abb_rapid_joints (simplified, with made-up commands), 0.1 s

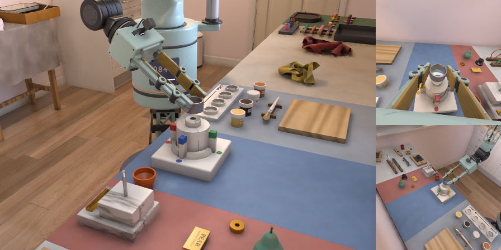R joints 17 44 135 108 57 2, 713 70 184, 50 68 -54, 80 -59 -1, 53. Torso joints 153. Base. Camera 1586 12 558, -89 5 -46, 6 100 0
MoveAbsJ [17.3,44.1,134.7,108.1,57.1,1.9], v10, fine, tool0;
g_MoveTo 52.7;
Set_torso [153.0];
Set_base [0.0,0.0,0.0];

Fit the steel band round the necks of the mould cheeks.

MoveAbsJ [17.4,45.6,135.2,110.4,58.3,-0.8], v100, fine, tool0;
g_MoveTo 43.3;
Set_base [0.1,0.1,0.0];
